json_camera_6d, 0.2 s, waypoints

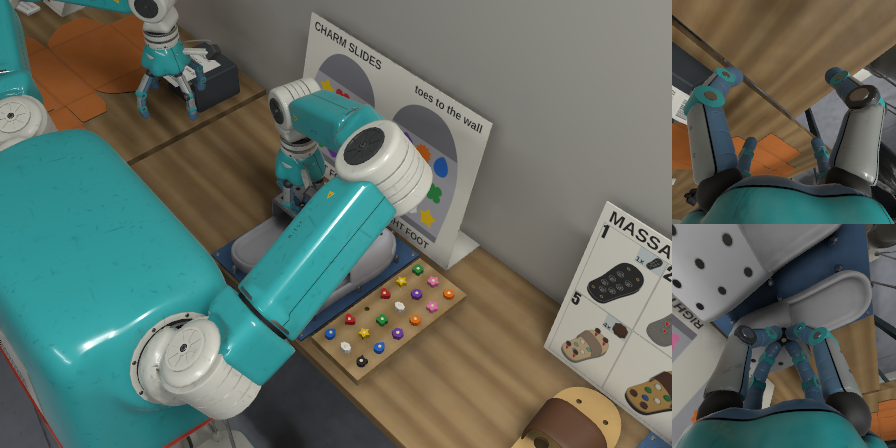R -58 -35 1368, 1 69 72, -85 -38 37, 11, tips 0 -12 123, 12 0 123, 0 12 123, -14 0 124. L -303 -233 1485, 0 69 73, 67 54 -51, 109, tips 0 61 123, 61 0 123, 0 -61 123, -61 0 123. Base. Camera 1075, -1 -69 -73
{"right": {"position": [-0.058, -0.035, 1.368], "rotation": [-0.524, 0.618, -0.586, -0.852, -0.376, 0.365], "gripper": 0.011, "thumb": [0.000, -0.012, 0.123], "index": [0.012, 0.000, 0.123], "middle": [0.000, 0.012, 0.123], "ring": [-0.014, 0.000, 0.124]}, "left": {"position": [-0.303, -0.233, 1.485], "rotation": [0.746, -0.485, 0.456, 0.666, 0.540, -0.515], "gripper": 0.109, "thumb": [0.000, 0.061, 0.123], "index": [0.061, 0.000, 0.123], "middle": [0.000, -0.061, 0.123], "ring": [-0.061, 0.000, 0.123]}, "base": [0.000, 0.000, 0.000]}

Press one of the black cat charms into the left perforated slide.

{"right": {"position": [-0.058, -0.031, 1.374], "rotation": [-0.512, 0.626, -0.588, -0.859, -0.369, 0.355], "gripper": 0.000, "thumb": [0.000, -0.007, 0.120], "index": [0.001, 0.000, 0.118], "middle": [0.000, 0.001, 0.117], "ring": [-0.002, 0.000, 0.118]}, "left": {"position": [-0.303, -0.233, 1.485], "rotation": [0.752, -0.480, 0.451, 0.659, 0.546, -0.517], "gripper": 0.109, "thumb": [0.000, 0.062, 0.123], "index": [0.061, 0.000, 0.123], "middle": [0.000, -0.061, 0.123], "ring": [-0.061, 0.000, 0.123]}, "base": [0.000, 0.000, -0.001]}
